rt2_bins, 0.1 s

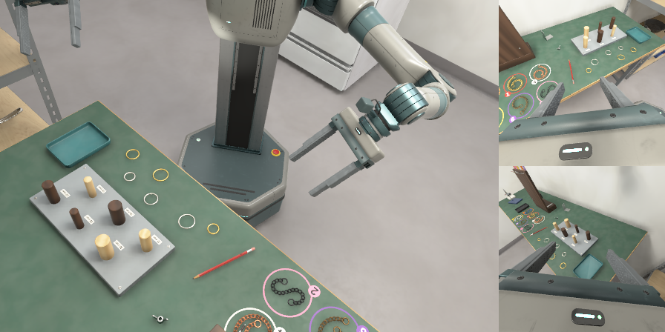R 491 -461 301, 77 25 -58, 8 -95 -30, 128. L 701 203 228, 32 -65 -69, -85 -52 10, 89. Camera 1278 70 923, -64 0 -77, -13 99 11

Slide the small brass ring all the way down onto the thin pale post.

0 128 128 128 128 128 128 0 132 114 117 130 127 130 104
